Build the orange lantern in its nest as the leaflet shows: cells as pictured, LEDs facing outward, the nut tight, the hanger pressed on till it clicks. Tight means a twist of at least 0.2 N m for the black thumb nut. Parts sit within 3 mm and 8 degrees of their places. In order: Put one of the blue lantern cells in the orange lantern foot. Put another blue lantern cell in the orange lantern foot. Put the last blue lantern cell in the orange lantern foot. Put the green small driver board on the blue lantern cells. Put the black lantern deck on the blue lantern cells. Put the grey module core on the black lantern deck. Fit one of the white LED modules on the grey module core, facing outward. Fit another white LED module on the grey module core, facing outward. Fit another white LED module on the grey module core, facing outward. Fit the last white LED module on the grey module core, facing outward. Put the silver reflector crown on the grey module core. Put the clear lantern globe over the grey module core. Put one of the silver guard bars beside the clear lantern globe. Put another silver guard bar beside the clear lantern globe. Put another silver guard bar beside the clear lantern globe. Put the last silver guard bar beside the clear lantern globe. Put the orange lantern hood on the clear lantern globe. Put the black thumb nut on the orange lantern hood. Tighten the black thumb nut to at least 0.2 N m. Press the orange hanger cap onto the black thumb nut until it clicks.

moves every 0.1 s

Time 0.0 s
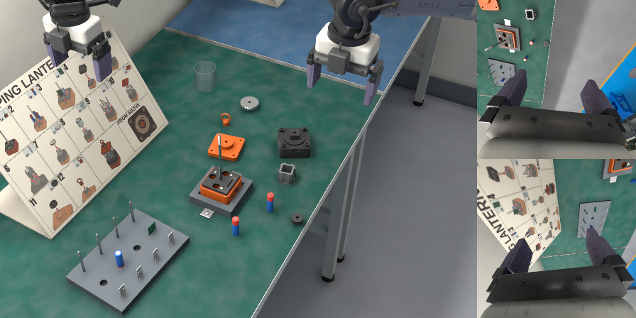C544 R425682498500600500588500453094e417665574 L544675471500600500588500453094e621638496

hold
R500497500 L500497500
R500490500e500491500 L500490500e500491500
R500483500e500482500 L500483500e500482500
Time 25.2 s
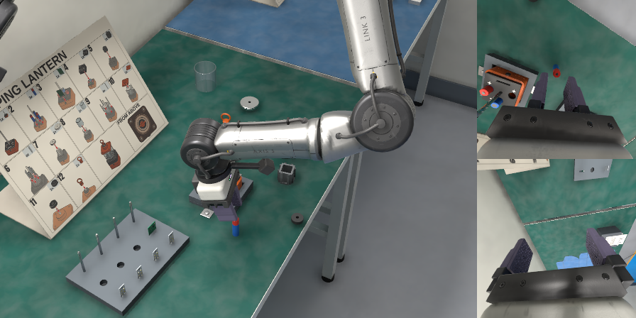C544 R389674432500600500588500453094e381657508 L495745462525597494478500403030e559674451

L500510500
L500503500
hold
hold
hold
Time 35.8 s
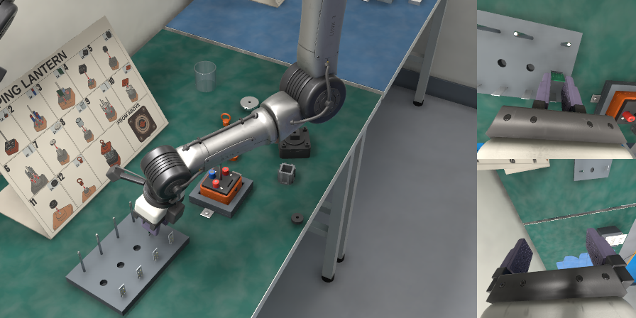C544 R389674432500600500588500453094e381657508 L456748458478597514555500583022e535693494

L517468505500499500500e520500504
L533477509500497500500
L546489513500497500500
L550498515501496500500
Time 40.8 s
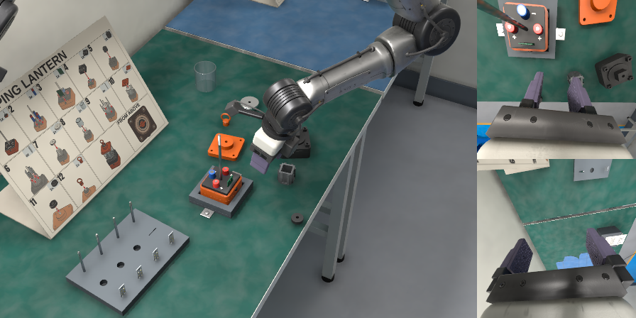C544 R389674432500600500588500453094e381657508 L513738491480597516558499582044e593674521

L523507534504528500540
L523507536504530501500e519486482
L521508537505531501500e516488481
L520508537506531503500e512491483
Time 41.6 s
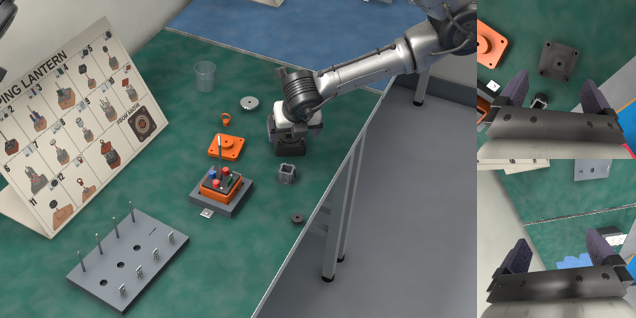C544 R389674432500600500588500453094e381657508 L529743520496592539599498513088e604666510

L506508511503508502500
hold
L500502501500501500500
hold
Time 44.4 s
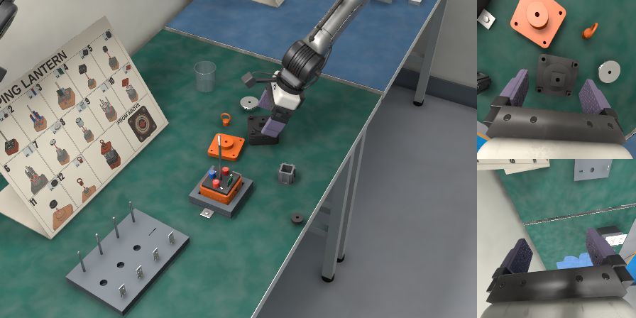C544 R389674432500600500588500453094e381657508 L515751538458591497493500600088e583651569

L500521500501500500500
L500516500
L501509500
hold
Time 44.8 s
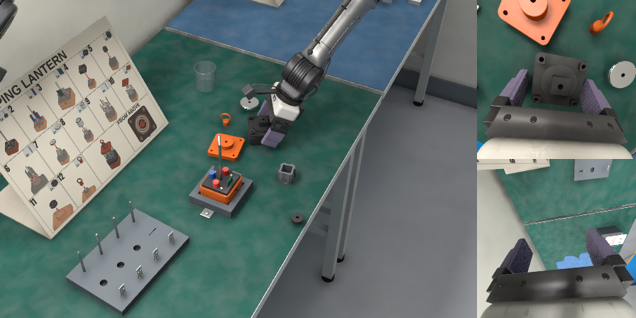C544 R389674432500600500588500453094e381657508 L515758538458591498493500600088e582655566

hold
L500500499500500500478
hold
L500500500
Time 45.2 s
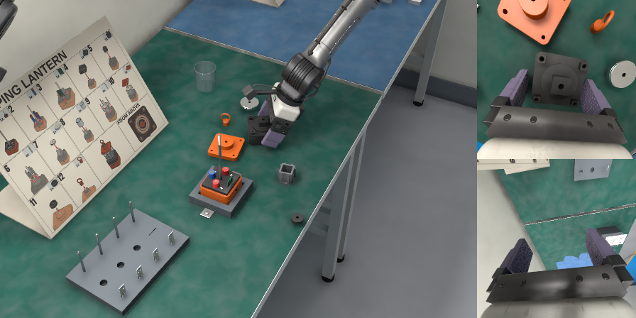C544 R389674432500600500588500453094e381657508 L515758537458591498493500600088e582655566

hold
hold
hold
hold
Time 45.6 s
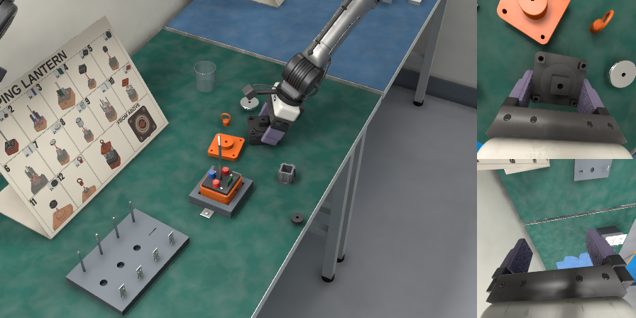C544 R389674432500600500588500453094e381657508 L515758538458591498493500600072e582655566

hold
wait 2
L500492500
L500483500e505490505
L500471501e508482509
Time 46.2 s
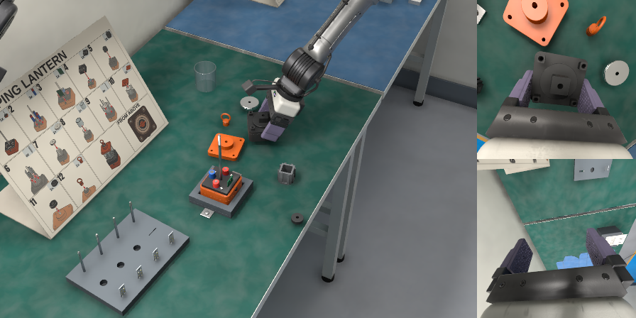C544 R389674432500600500588500453094e381657508 L515755538458591498493499600072e583653567

L500462500500501499500e508477512
L498458497499504498500
L496460492498509497500e509484504
L492466486496516496500e510498493
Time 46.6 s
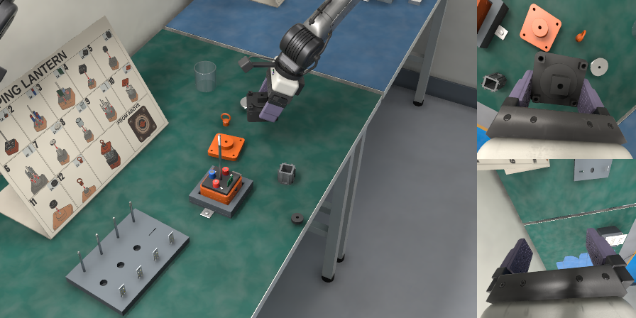C544 R389674432500600500588500453094e381657508 L514737536461592500502501600072e586644571

L489472480495522494500e509512484
L484473474495530492500
L481471469496537491500
L481470465497541491500
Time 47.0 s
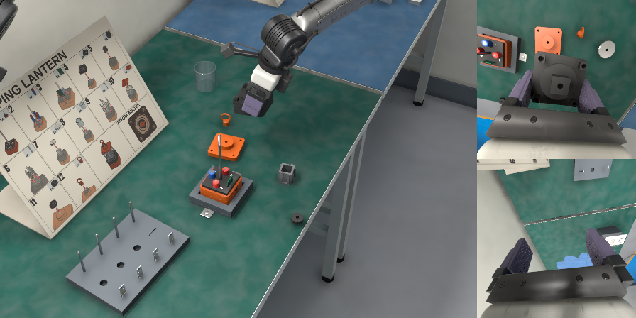C544 R389674432500600500588500453094e381657508 L508725525473596508547505588072e589654561

L480469463498543492500
L479468463500545493500e476560432
L480470465502543494500e468556430
L485477473503533496500e470540445
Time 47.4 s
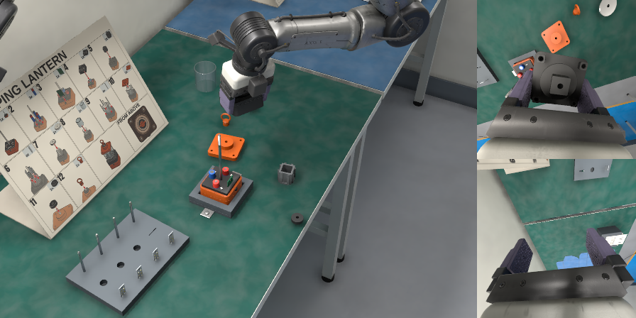C544 R389674432500600500588500453094e381657508 L501712510491598519589499546072e581677535

L490485483503522498500
L493489489503516499500
L491489488503515500500e487514457
L491489487503515499500e494511421
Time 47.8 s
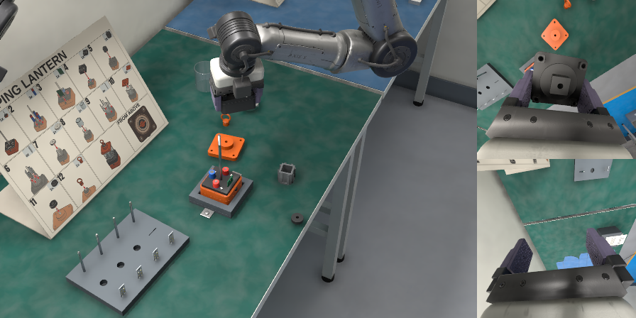C544 R389674432500600500588500453094e381657508 L497707505497597524597497523072e573685520

L493489486503515499500e495505404
L493487483504518499500e487498402
L490483481507523499500e477491408
L488481477507526499500e471485417
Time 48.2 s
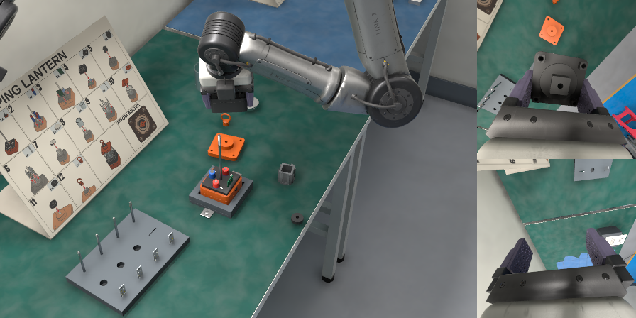C544 R389674432500600500588500453094e381657508 L494701498507595529600495494072e569685481

L486481474509529500500e468478422
L484484472512533501500e466470421
L486500476511528501500e475466434
L491524485507515501500e490471457
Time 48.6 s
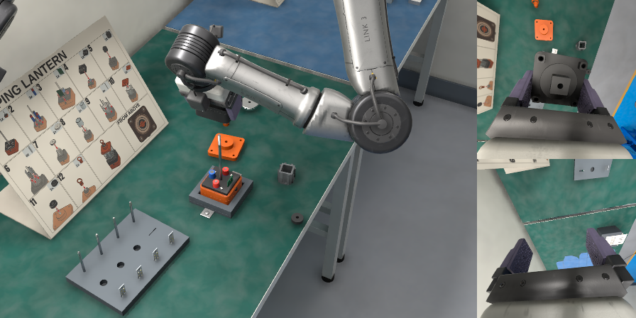C544 R389674432500600500588500453094e381657508 L488698487519591536589499455072e557674450

L498541496503505500500e501484480
L501544500e504497497
L500536500
L499525500
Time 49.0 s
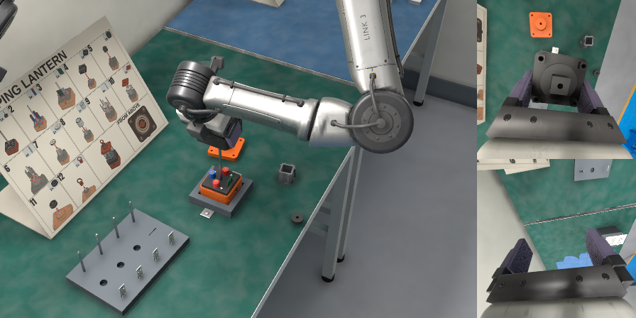C544 R389674432500600500588500453094e381657508 L488715487520591537588500453072e557671447

L499514500
L500506500
hold
hold
hold
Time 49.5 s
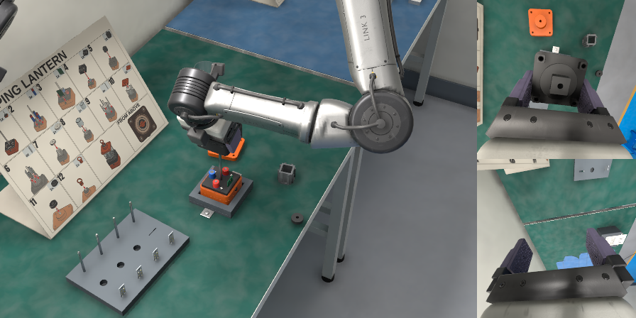C544 R389674432500600500588500453094e381657508 L488717487520591537588500453072e558672448

L499501500
L499504500
L499506500
L500506500
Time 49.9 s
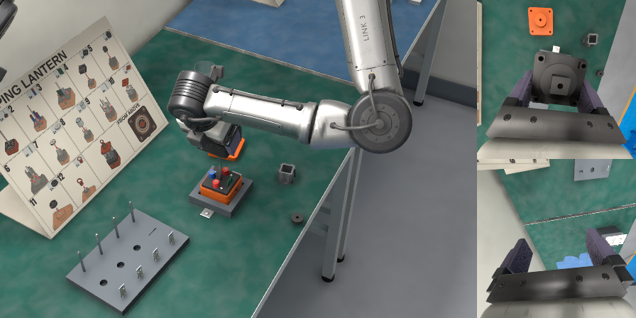C544 R389674432500600500588500453094e381657508 L488719487520591537588500453072e557672448

L500504500
hold
hold
hold
L500508500
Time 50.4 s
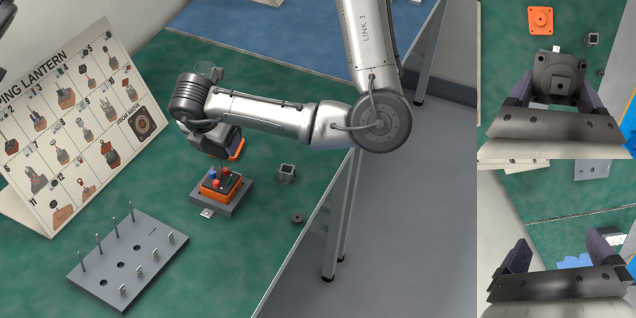C544 R389674432500600500588500453094e381657508 L488720487520591537588500453072e557673448

L500518500
L500527501
L500532501
L500535500
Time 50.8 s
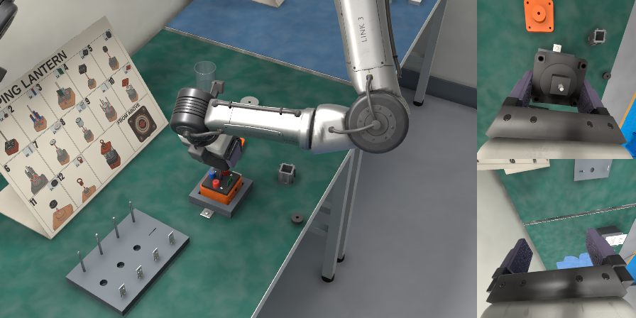C544 R389674432500600500588500453094e381657508 L488730487520591537588500453072e557675451

L500535499
L500532500
L500528500
L500522500
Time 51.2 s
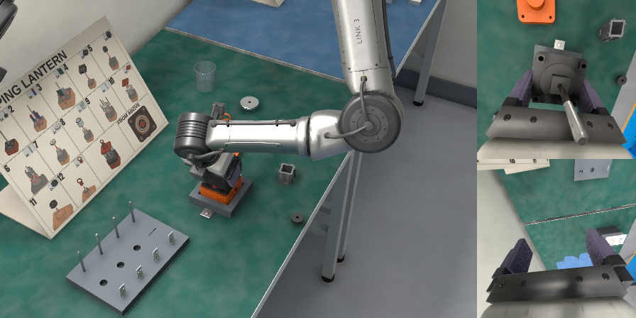C544 R389674432500600500588500453094e381657508 L488742487520591537588500453072e555678455

L500515500
L500508499
hold
hold
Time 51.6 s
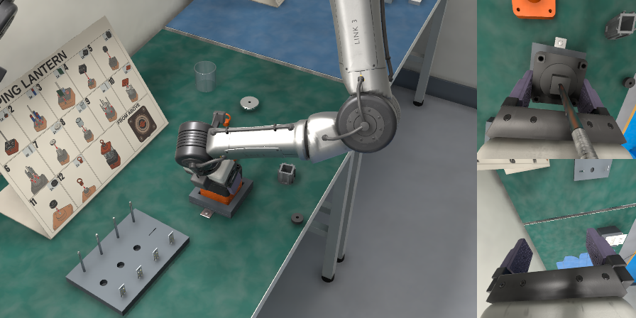C544 R389674432500600500588500453094e381657508 L488748487520591537588500453072e555678456

L500500500
L500500500500501500510
hold
hold
hold
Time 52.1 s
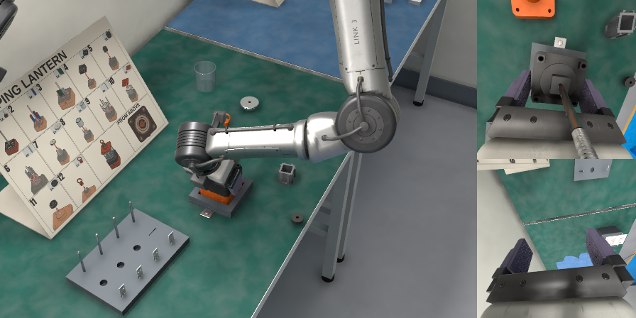C544 R389674432500600500588500453094e381657508 L488748487521591537588500452082e554679456

hold
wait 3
L500491500
L500481500
L500468499
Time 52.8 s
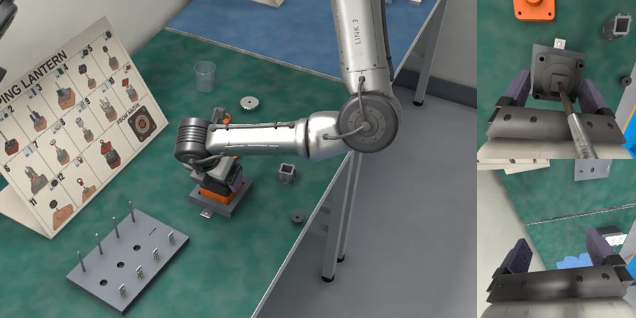C544 R389674432500600500588500453094e381657508 L488744487520591537588500452082e555678455

L500458500e506490487
L500449500e505488484
L500445500500500500470e503488485
L501443501e502489486
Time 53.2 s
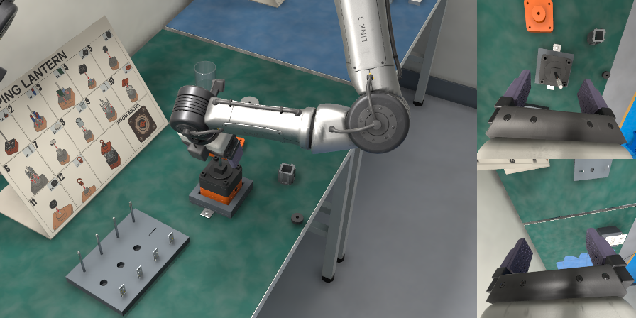C544 R389674432500600500588500453094e381657508 L488727487520591537588500453082e557673449

L505447502500499500500
L522466507500497500500
L540487512499494500500
L553505517499493500500
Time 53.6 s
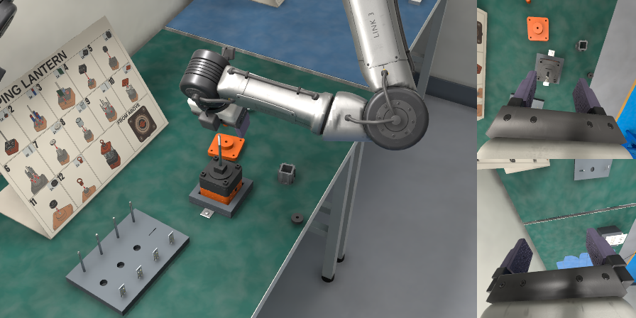C544 R389674432500600500588500453094e381657508 L496709489518591537590500457060e566669448

L554514517498493500500
L552519516498493501500
L548522515499493501500
L540530512499494501500
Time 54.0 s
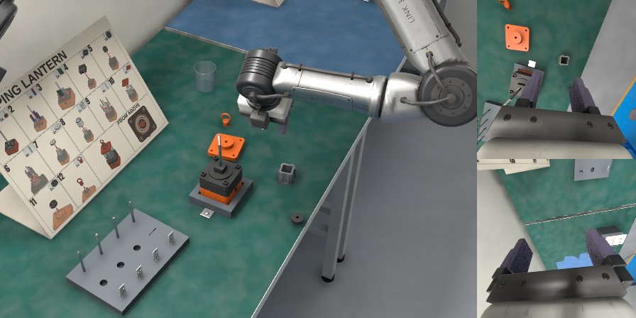C544 R389674432500600500588500453094e381657508 L517716496513592536594500466052e588661455

L528538508499496500500
L514546504499498500500
L504550502500499500500
L499549500e488515507
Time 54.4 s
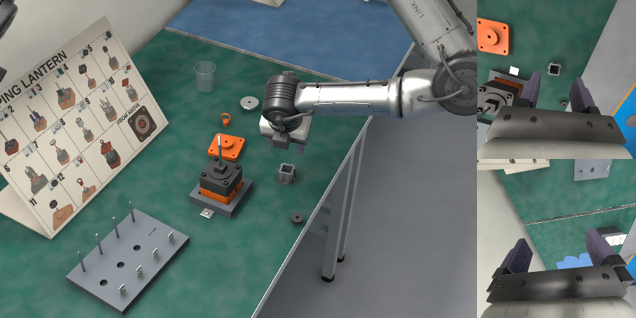C544 R389674432500600500588500453094e381657508 L525735499511593536595500470052e593662461

L499544499e487514505
L500534499
L500523500
L500511500
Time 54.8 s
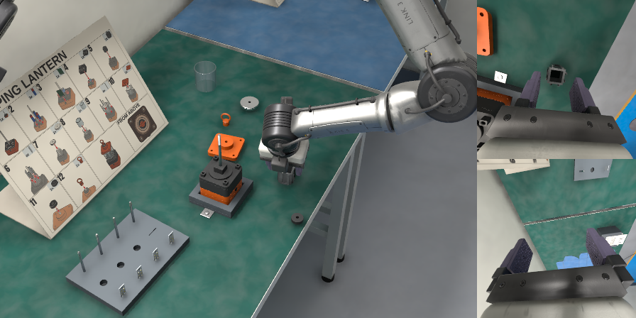C544 R389674432500600500588500453094e381657508 L525749499512593536595500470052e588667463

hold
hold
hold
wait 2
L500507500
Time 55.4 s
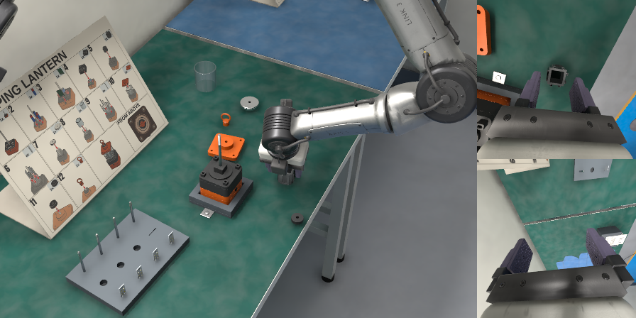C544 R389674432500600500588500453094e381657508 L525750499511593536595500470052e588667463

L500514500
L500517500
L500514500
L500509500
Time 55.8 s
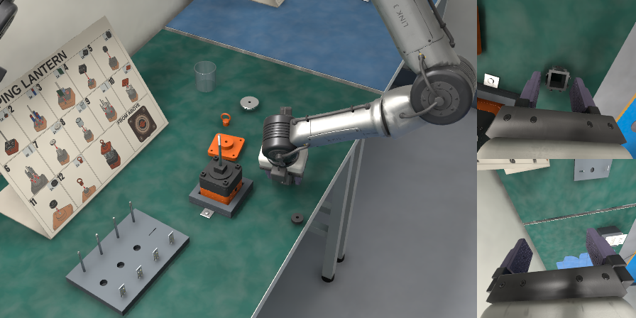C544 R389674432500600500588500453094e381657508 L525756499511593536595500470052e586669464

hold
hold
L500499500500500500480
hold
L500500500
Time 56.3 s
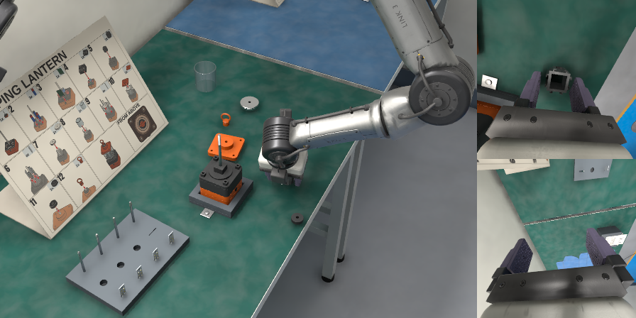C544 R389674432500600500588500453094e381657508 L525757499511593536595500470052e586670465

hold
hold
hold
hold
hold
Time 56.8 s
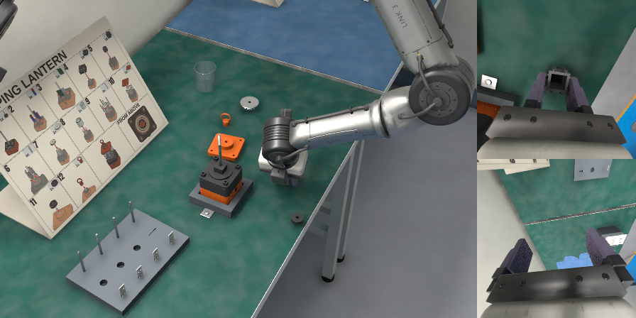C544 R389674432500600500588500453094e381657508 L525757499511593536595500470037e586670465

L500491500
L500481500
L501468499
L500458500
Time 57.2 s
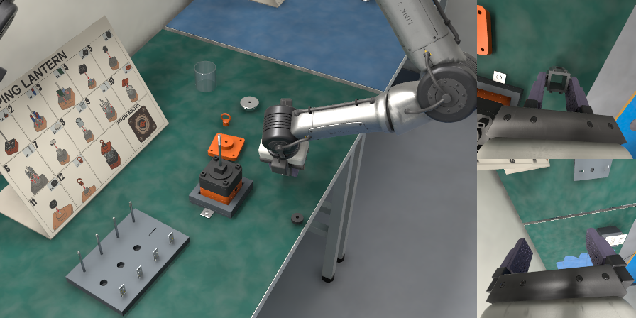C544 R389674432500600500588500453094e381657508 L525750499511593536595500470037e588667463

L498449499e511483488
L493446498500501500500e506485486
L485447496500503500500e497492485
L476451494500504500500
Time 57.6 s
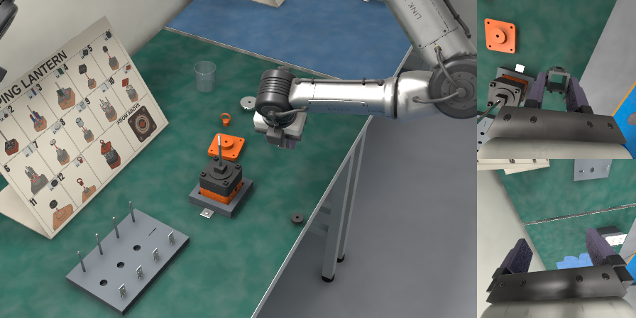C544 R389675432500600500588500453094e381657508 L521726497512593535595500468037e591661458

L465457490500505500500
L458463487500506500500
L452470486500507500500
L450475486500507500500
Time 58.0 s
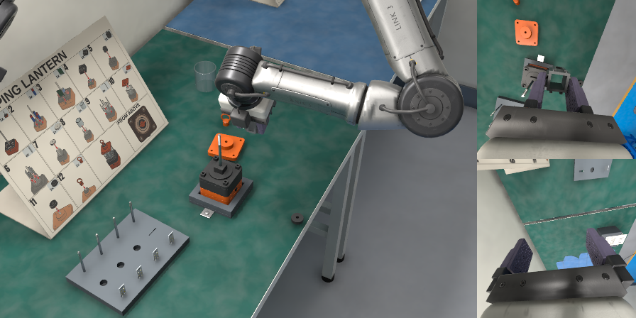C544 R389674432500600500588500453094e381657508 L504711492515593534591500460037e577666451

L452483486500507499500
L458490487500506500500
L472501491500504500500
L486509496
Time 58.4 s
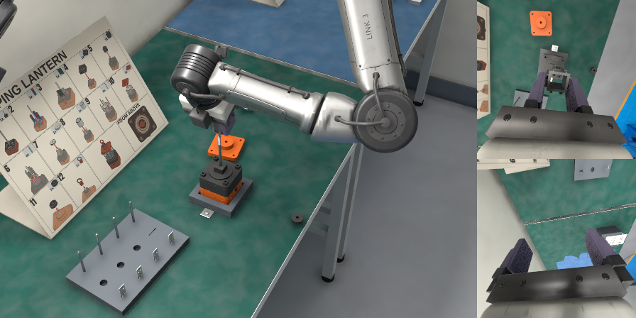C544 R389674432500600500588500453094e381657508 L489709487518593533588500453037e559671447

L496509499
L499504500
hold
hold
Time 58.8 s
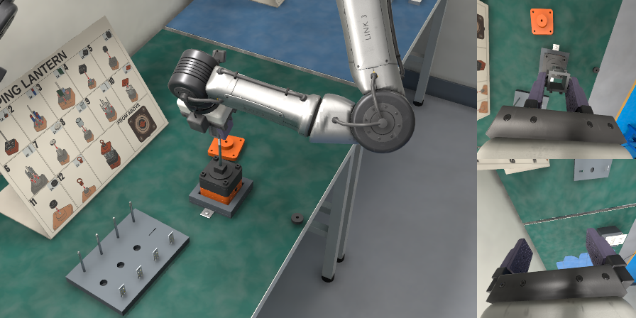C544 R389674432500600500588500453094e381657508 L488710487517593533588500453037e558672447

L500507500500501500500
L500516500
L500526501
L500532501
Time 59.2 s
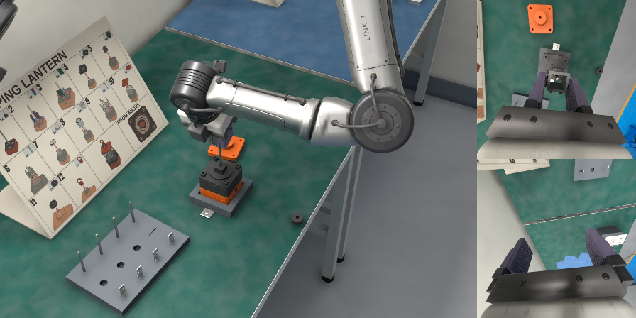C544 R389674432500600500588500453094e381657508 L488718487518593533588500452037e558673449

L500536500e500505506
L500535500
L500528499
L500520500
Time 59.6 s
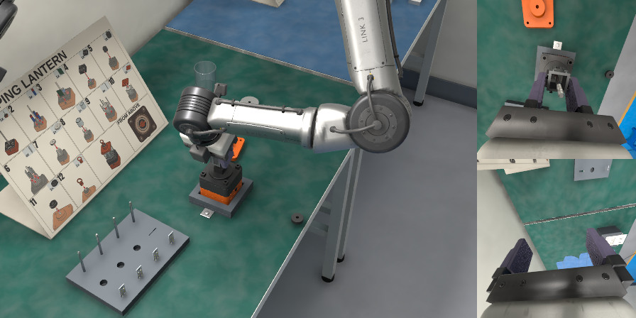C544 R389674432500600500588500453094e381657508 L488731487518593533588500452037e558675451

L500510500
hold
L500500500
hold
L500500500
L500500500
L500501500
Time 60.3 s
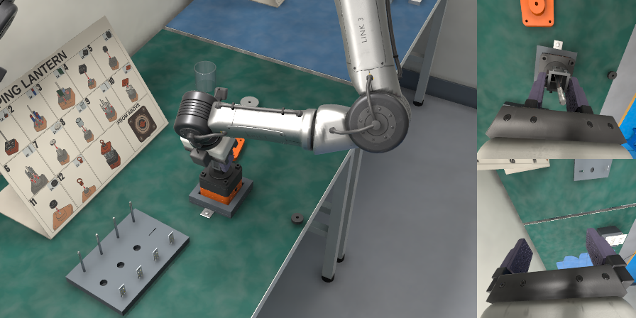C544 R389674432500600500588500453094e381657508 L488733487518593533588500452037e558675452

L500503500
L500504500
L500504500
L500503500
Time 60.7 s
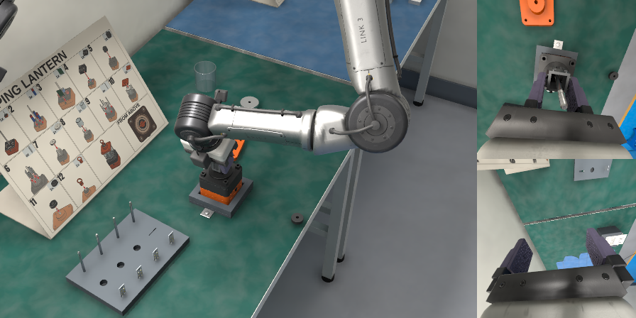C544 R389674432500600500588500453094e381657508 L488735487518593533588500452037e558676453

L500502500
hold
hold
hold
L500505500
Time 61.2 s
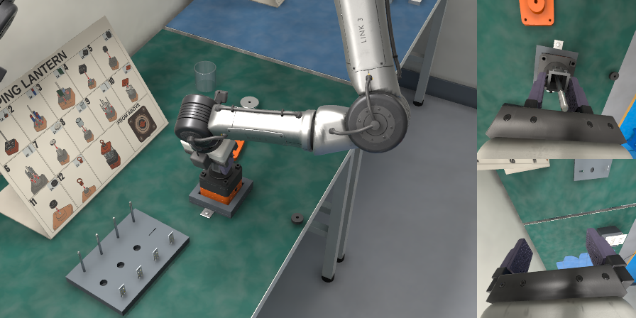C544 R389674432500600500588500453094e381657508 L488735487518593533588500452037e558676453

L500510500
L500508500
hold
hold
L500501500500500500510
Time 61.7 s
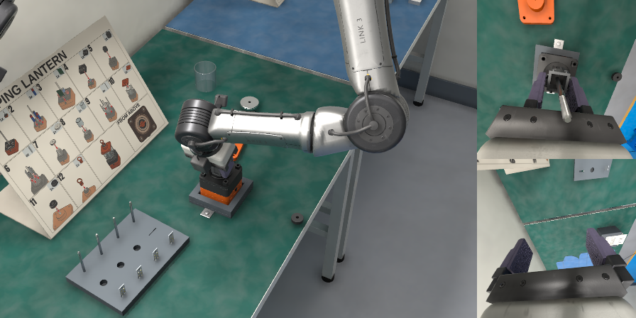C544 R389674432500600500588500453094e381657508 L488738487518593533588500452037e557676453

L500501500500500500509
hold
hold
hold
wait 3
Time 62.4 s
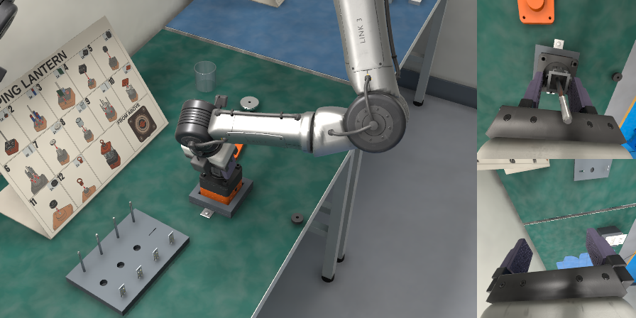C544 R389674432500600500588500453094e381657508 L488738487518593533588500452046e557676454

L500492500
L500482500
L500469499
L500460499500500500483
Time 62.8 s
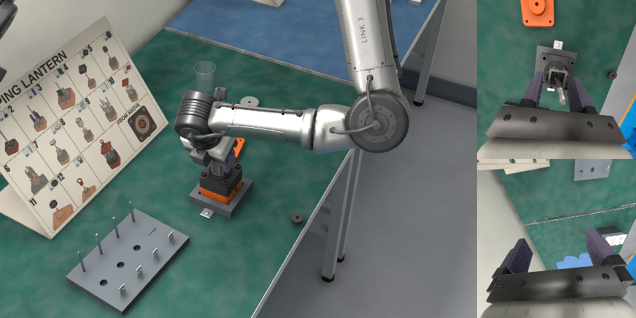C544 R389674432500600500588500453094e381657508 L488731487518593533588500452046e558675452

L499456499500499500500
L498459497499496499500e498491488
L495473492496490498500
L491487485493484497500
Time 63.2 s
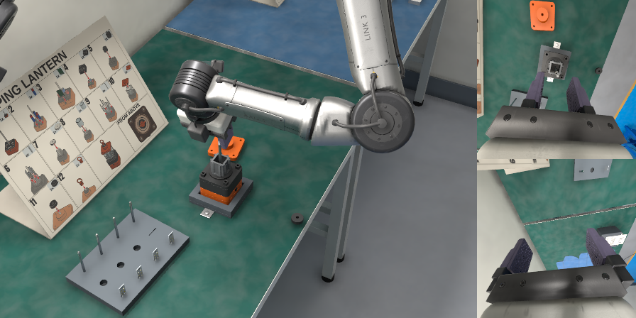C544 R389674432500600500588500453094e381657508 L488716486517593532590499456041e558672448

L487498480491477496500
L485504474489471495500
L481509468487464495500
L478512464486458496500
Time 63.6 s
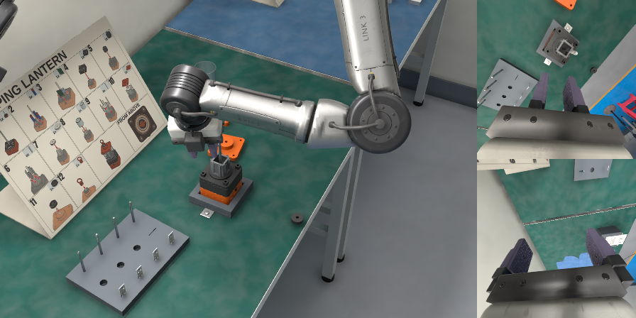C544 R389674432500600500588500453094e381657508 L481716475512597523599488499029e556673449

L477514462485455498500
L477515460485454500500
L477518461487455501500e490509511
L478522464488458503500e488510511
